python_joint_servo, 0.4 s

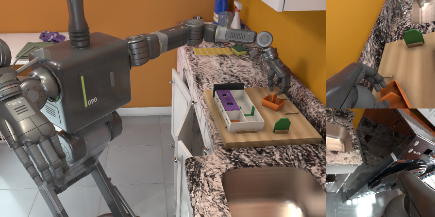R joints 14 111 19 118 -76 76 -146, 349 -361 1265, 0 0 -100, 100 0 0, 96, tips 15 -12 123, 21 106 124, 4 106 125, -13 107 122, -28 104 102. L joints 100 88 -103 64 114 -56 -38, 411 663 1027, 0 0 -100, -99 13 0, 24, tips 15 -28 124, 24 -67 125, 6 -67 125, -10 -40 66, -21 -39 59. Torso joints 356. Base. Camera 819 -566 1663, -55 65 -52, 76 65 0
right.servo_j([0.240, 1.929, 0.336, 2.068, -1.323, 1.332, -2.540])
right.gripper.move(0.096)
right.move_thumb(0.015, -0.012, 0.123)
right.move_index(0.021, 0.106, 0.124)
right.move_middle(0.004, 0.106, 0.125)
right.move_ring(-0.013, 0.107, 0.122)
right.move_little(-0.028, 0.104, 0.102)
left.servo_j([1.742, 1.540, -1.796, 1.125, 1.986, -0.981, -0.669])
left.gripper.move(0.024)
left.move_thumb(0.015, -0.028, 0.124)
left.move_index(0.024, -0.067, 0.125)
left.move_middle(0.006, -0.067, 0.125)
left.move_ring(-0.010, -0.040, 0.066)
left.move_little(-0.021, -0.039, 0.059)
torso.move(0.356)
base.move(0.000, 0.000, 0.000)

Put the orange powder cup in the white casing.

left.servo_j([1.707, 1.537, -1.814, 1.129, 2.007, -0.932, -0.685])
left.move_thumb(0.015, -0.027, 0.124)
left.move_middle(0.006, -0.066, 0.125)
left.move_little(-0.021, -0.039, 0.060)
